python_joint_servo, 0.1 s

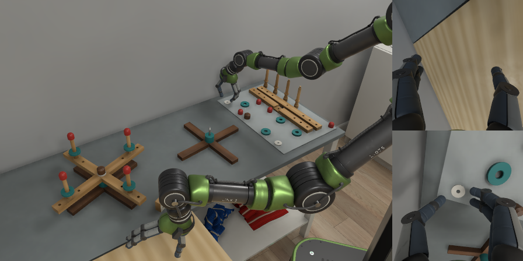R joints 26 38 42 10 -41 165, 684 -500 45, 0 0 -100, -96 28 0, 45, tips 0 -31 145, 12 31 146, -12 30 146. L joints 23 34 69 0 -110 0, 673 471 152, 49 21 -85, -78 -33 -53, 126, tips 0 75 145, 12 -74 147, -12 -74 147. Torso joints 673. Base. Camera 398 1017 1033, 22 -76 -62, -96 -29 1
right.servo_j([0.454, 0.667, 0.738, 0.173, -0.721, 2.882])
right.gripper.move(0.045)
right.move_thumb(0.000, -0.031, 0.145)
right.move_index(0.012, 0.031, 0.146)
right.move_middle(-0.012, 0.030, 0.146)
left.servo_j([0.402, 0.589, 1.196, 0.000, -1.923, -0.005])
left.gripper.move(0.126)
left.move_thumb(0.000, 0.075, 0.145)
left.move_index(0.012, -0.074, 0.147)
left.move_middle(-0.012, -0.074, 0.147)
torso.move(0.673)
base.move(0.000, 0.000, 0.000)

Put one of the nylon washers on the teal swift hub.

right.servo_j([0.454, 0.673, 0.707, 0.164, -0.688, 2.891])
